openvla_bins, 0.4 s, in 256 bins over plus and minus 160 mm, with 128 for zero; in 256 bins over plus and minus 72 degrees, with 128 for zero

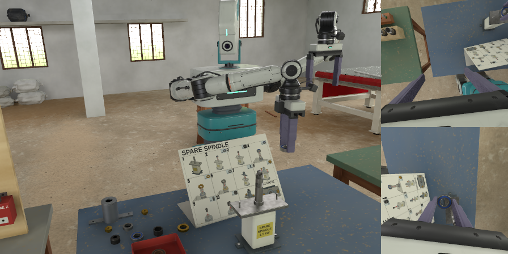R 330 65 1024, 4 96 28, 12 28 -95, 46. L 557 -181 1265, 4 96 29, -94 13 -31, 128. Base. Camera 689, -4 -96 -29

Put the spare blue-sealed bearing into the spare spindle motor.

64 142 83 128 128 128 71 128 128 128 128 128 128 255 128 128 128
